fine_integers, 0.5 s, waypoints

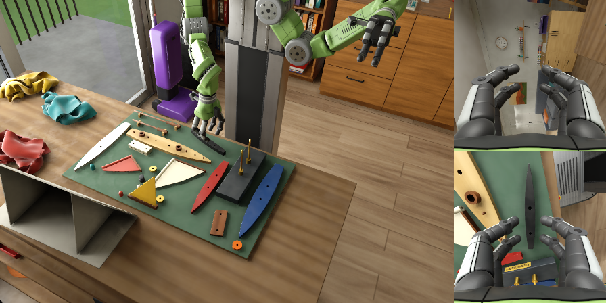R 372 25 68, 0 0 -100, -96 29 0, 34, tips 18 -25 147, 18 25 147, -18 24 147, -18 -25 147. L 339 480 494, 100 0 -8, -8 0 -100, 35, tips 18 26 147, 18 -25 146, -18 -25 146, -18 25 146. Base. Camera 1243 534 935, -65 -32 -69, -45 89 1
37164,2516,6782,18761,-25194,37,3367,1842,-2499,14654,1842,2468,14692,-1842,2432,14693,-1842,-2477,14668,33879,47982,49443,-12733,12694,-11698,3475,1842,2554,14661,1842,-2521,14625,-1842,-2521,14625,-1842,2535,14647,0,0,0

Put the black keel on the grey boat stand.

37145,2418,2542,18760,-25196,45,3350,1842,-2499,14653,1842,2469,14688,-1842,2450,14698,-1842,-2489,14673,33884,47977,49444,-12732,12697,-11695,3457,1842,2594,14648,1842,-2564,14621,-1842,-2564,14621,-1842,2571,14655,2,2,1
